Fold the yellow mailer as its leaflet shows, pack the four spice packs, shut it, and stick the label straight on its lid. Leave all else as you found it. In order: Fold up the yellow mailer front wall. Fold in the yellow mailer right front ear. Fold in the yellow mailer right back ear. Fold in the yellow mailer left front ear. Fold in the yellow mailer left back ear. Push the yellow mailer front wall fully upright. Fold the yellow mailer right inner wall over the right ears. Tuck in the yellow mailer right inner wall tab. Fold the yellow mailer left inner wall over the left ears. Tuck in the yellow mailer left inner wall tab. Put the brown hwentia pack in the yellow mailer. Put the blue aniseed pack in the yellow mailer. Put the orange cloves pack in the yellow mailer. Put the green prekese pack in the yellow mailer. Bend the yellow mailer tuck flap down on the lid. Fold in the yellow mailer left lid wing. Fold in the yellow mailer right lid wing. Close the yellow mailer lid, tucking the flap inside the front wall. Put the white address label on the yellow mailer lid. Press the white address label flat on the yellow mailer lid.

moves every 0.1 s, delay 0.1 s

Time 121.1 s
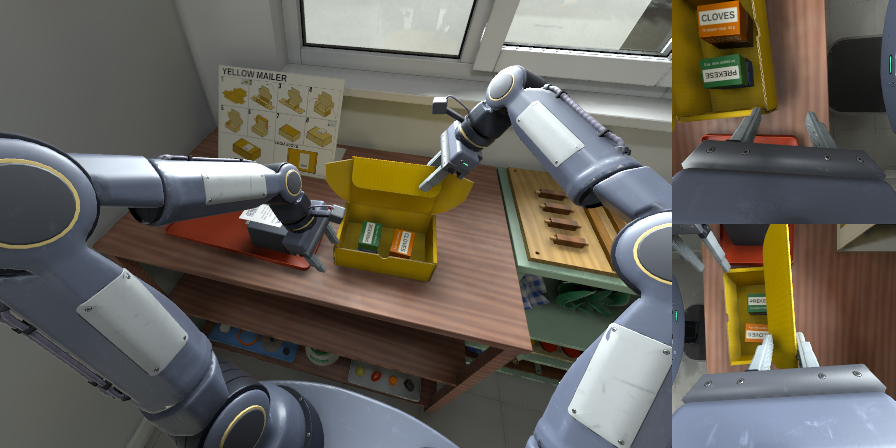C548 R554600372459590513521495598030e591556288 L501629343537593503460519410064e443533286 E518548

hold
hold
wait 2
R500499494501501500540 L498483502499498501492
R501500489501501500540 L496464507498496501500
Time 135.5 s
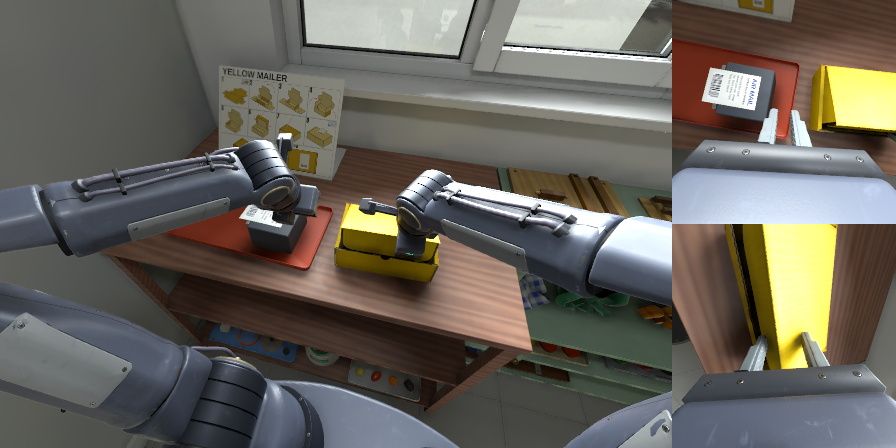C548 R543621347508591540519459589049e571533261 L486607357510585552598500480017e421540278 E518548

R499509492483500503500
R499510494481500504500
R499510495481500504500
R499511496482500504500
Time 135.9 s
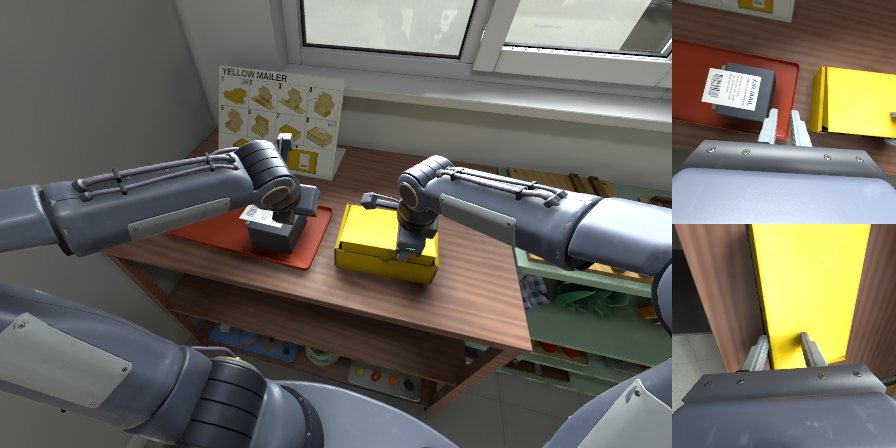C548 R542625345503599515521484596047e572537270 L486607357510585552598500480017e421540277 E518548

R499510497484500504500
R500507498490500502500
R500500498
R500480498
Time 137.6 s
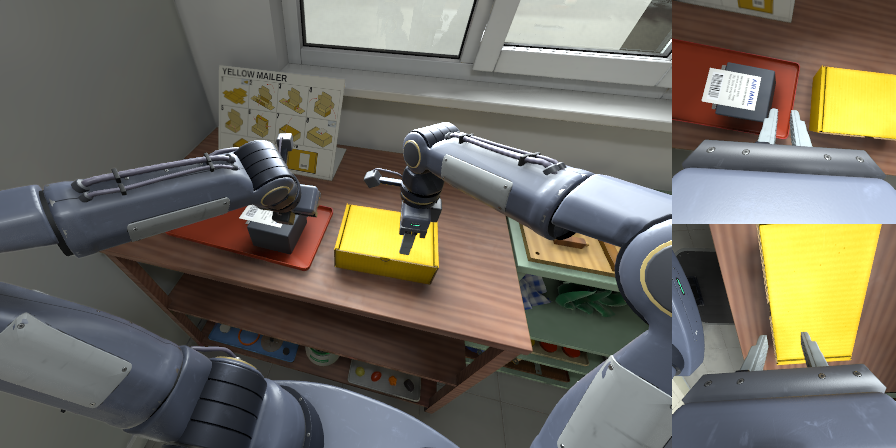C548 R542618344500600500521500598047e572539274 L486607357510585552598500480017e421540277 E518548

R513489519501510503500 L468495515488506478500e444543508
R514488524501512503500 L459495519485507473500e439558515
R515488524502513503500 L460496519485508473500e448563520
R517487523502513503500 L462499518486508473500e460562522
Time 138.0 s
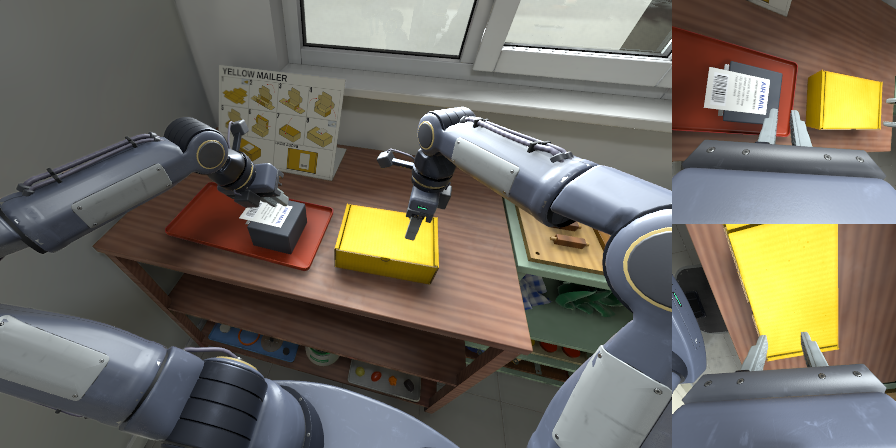C548 R548613353496600502538499593033e573542277 L471605365545583532589462475028e398562283 E518548

R517487523502513502500 L461502518486507473500e469562525
R516488523502512502500 L461506519486507474500e479561528
R516488523501512503500 L461511519486507474500
R517487524502513503500 L459517519485507473500
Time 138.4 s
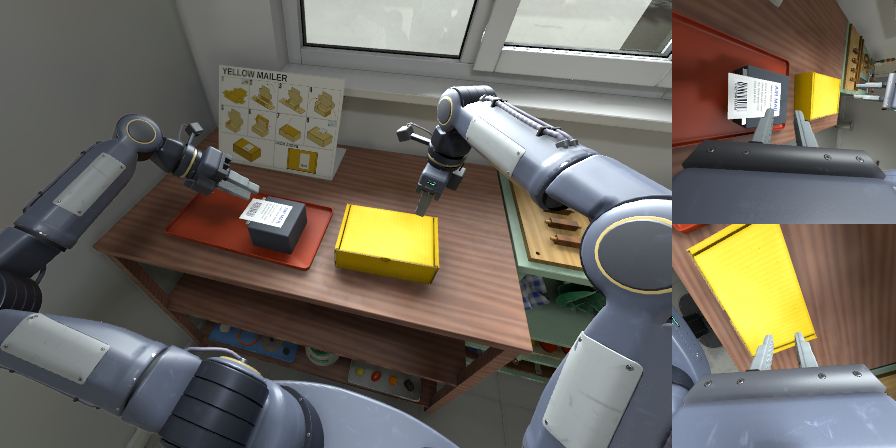C548 R555608362494600505552499585030e573544281 L456607372574566512567429478028e389582291 E518548

R516488523502513503500 L462522517486507475500
R515488521502512503500 L479533511491505482500
R515489519501510502500 L496540506495502490500
R510493512501507501500 L503529502497501496500
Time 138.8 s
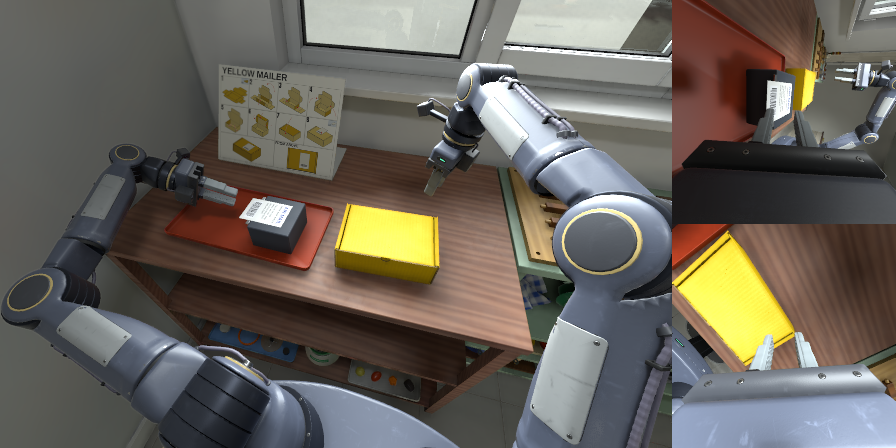C548 R562603373491599509568500573030e573551289 L443622379592538494537408488028e389609304 E518548

R504497505501503501500 L502513500
hold
hold
L500499499500500500500
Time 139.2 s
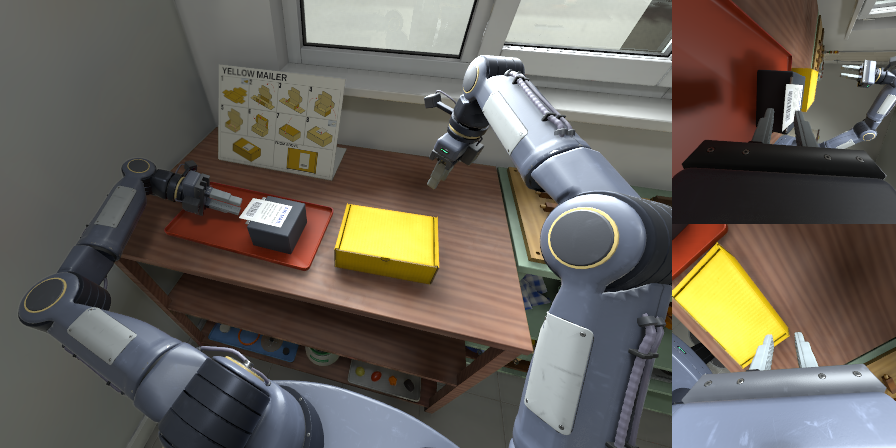C548 R563602375490599510570500571030e573552291 L444625379593537493536408489028e389611305 E518548

R501499499
hold
L502498499
L507498499
L513499498
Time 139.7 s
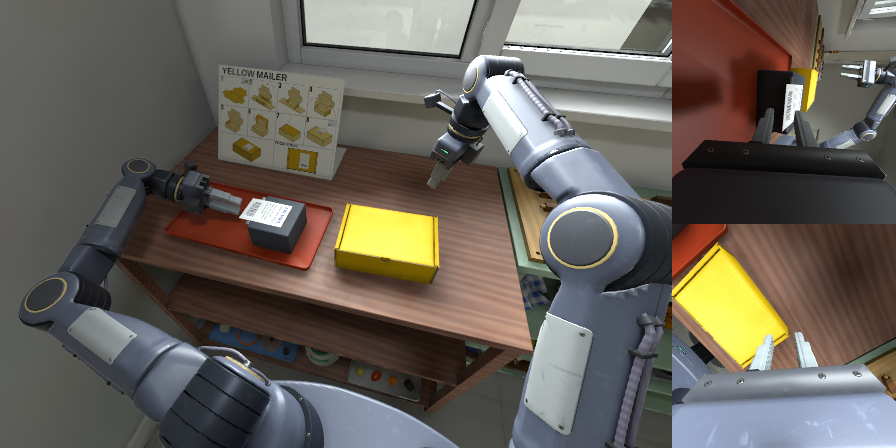C548 R563602375490599510570500571030e573552291 L444625379593537493536407489028e389611305 E518548

L518499497
L519499497
L513499498
hold
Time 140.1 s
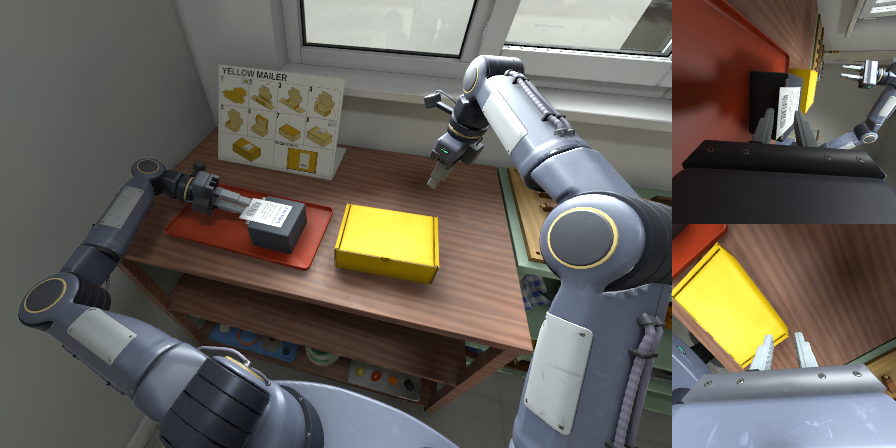C548 R563602375490599510570500571030e573552291 L450625379593537493536407489028e389611305 E518548

hold
hold
L500497499500500500471
L501496499
hold
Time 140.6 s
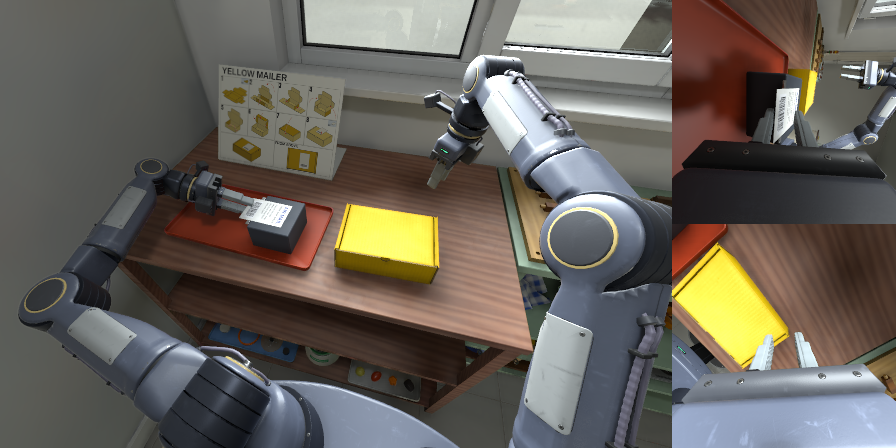C548 R563602375490599510570500571030e573552291 L452625379593537493536407489028e389611305 E518548

hold
hold
hold
hold
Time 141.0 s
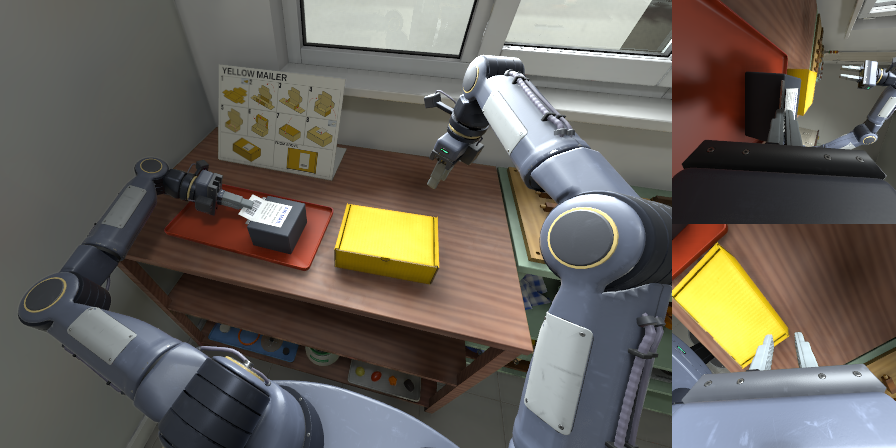C548 R563602375490599510570500571030e573552291 L452624379593537493536407489000e389611305 E518548

hold
L500493499501500502500
L499484499501500504500
L493466499502500506500
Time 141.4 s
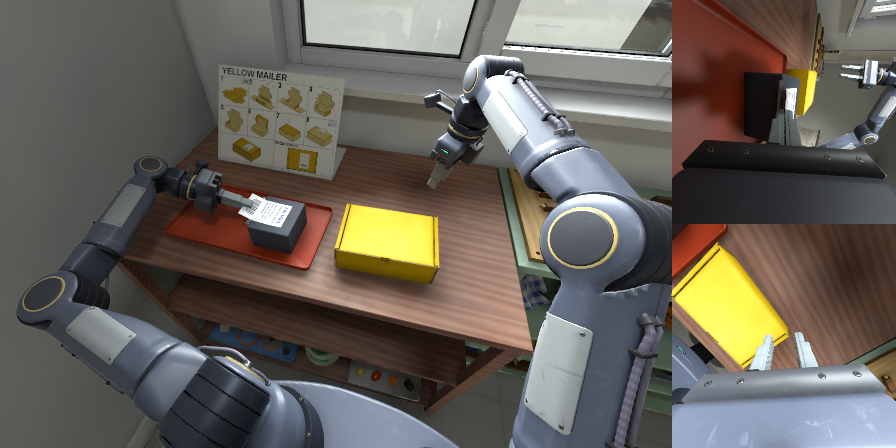C548 R563602375490599510570500571030e573552291 L452622379592539494539409488000e389608305 E518548

L490452499502498506500
L502453497502490504500
L519465495502482502500
L535479492501475498500e487482458
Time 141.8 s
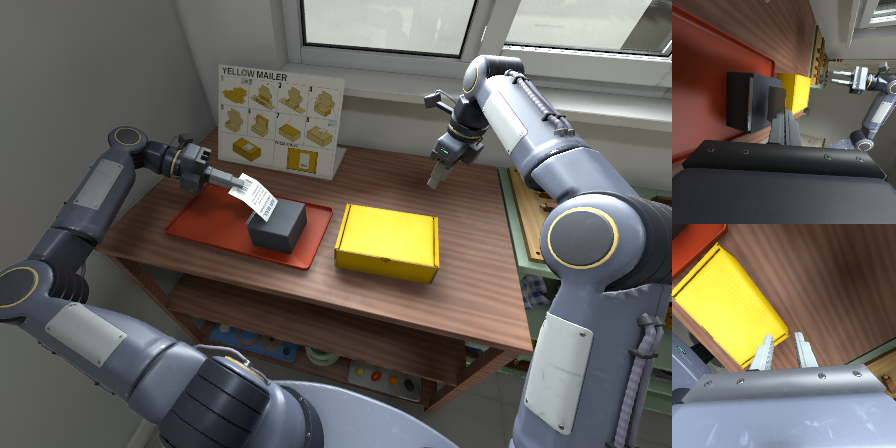C548 R563602375490599510570500571030e573552291 L451605378589545504545411490000e389597302 E518548

L543491491501472496500e489484456
L540497491502475496500
L531498493502481497500
L526499494501484497500
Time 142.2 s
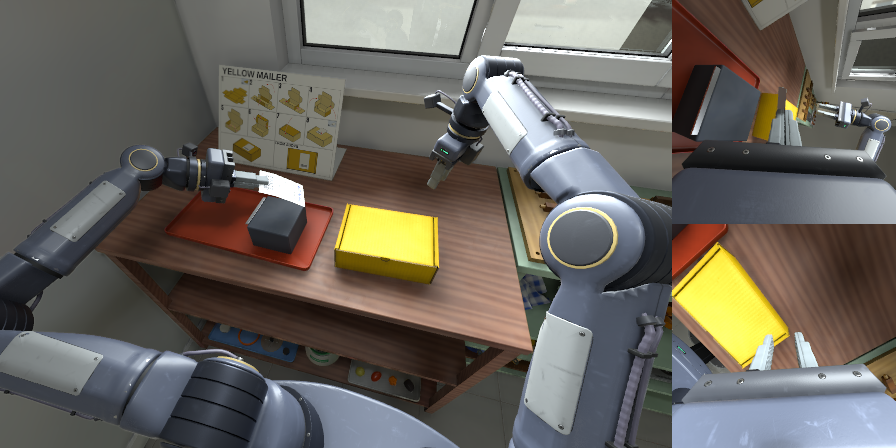C548 R563602375490599510570500571030e573552291 L468602375583541538542410505000e385587283 E518548

L526499494501484497500
L526499493502485498500
L526498493502486499500
L527498493501485499500
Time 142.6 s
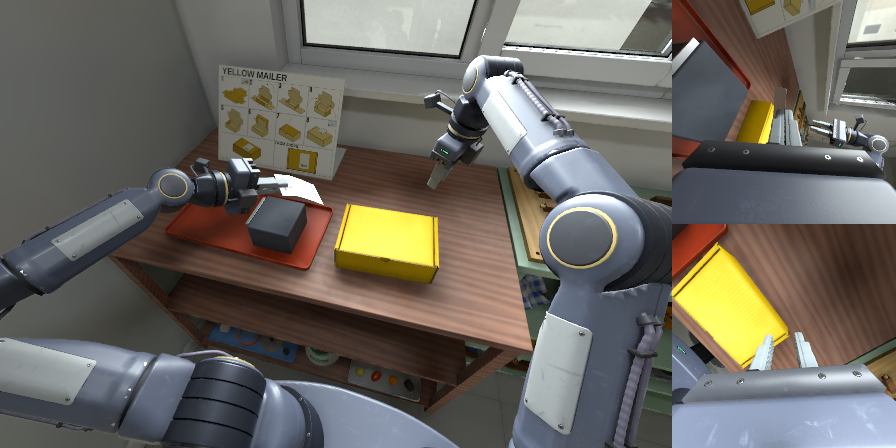C548 R563602375490599510570500571030e573552291 L478602373574538555538408512000e388577278 E518548

L528498492501484498500
L530498491501484499500
L533497490501483499500
L534496491502483499500e574444495
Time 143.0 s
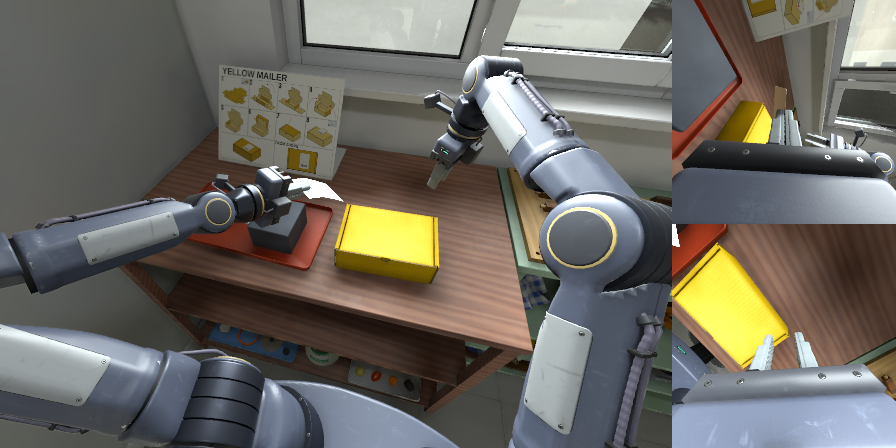C548 R563602375490599510570500571030e573552291 L491601370560537571533408520000e405553274 E518548

L532498491501484500500e565460500
L527501492500486500500e545478506
L527500491499487500500
L527499490499488500500
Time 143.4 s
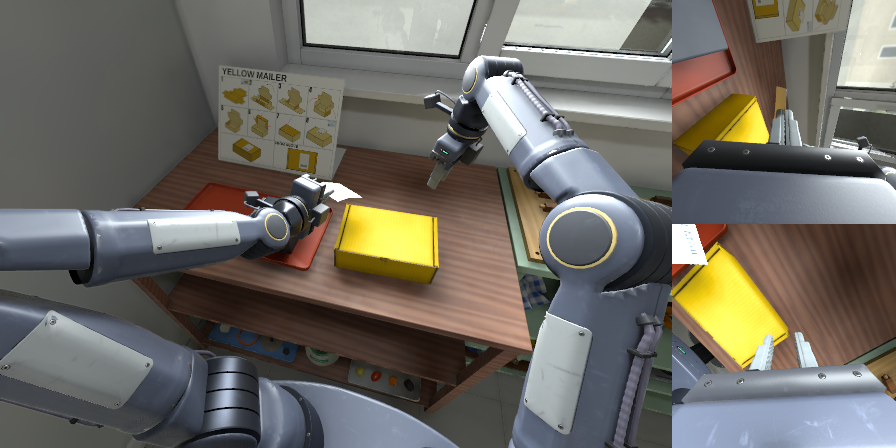C548 R563602375490599510570500571030e573552291 L503602367542536583527407526000e431535274 E518548

L527499490499489500500
L527499490499489500500
L527499490498489500500
L528499490498489500500
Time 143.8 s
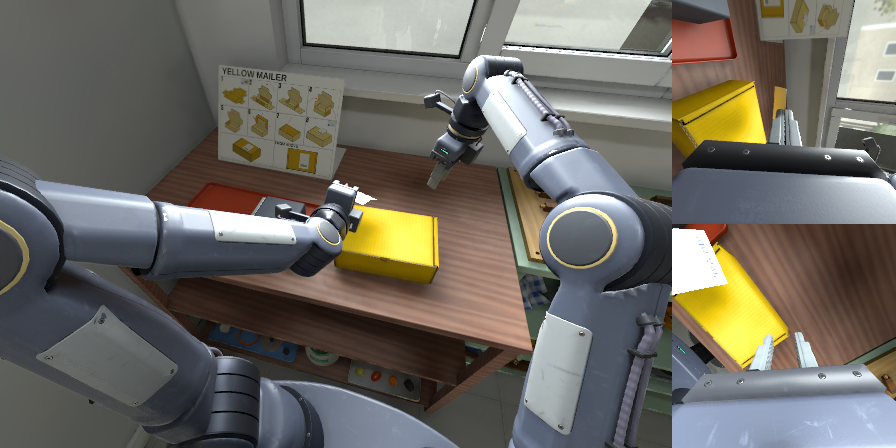C548 R563602375490599510570500571030e573552291 L515602363527538588523408532000e445531277 E518548

L537499488497487500500
L547501484496483500500
L546511483496484500500
L538520485496487500500
